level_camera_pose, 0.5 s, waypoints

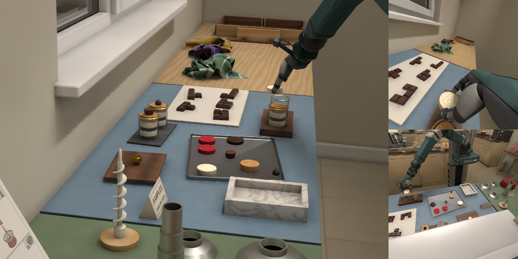R 279 530 1957, -41 91 9, 22 1 98, 25, tips 16 19 125, 15 74 125, 6 44 67. Camera 1439, 1 33 94, 100 -4 0
R570632739459591509522501598025t500500500i500500500m500500500

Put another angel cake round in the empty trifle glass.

R576639751459591511527500596010t500505499i500494499
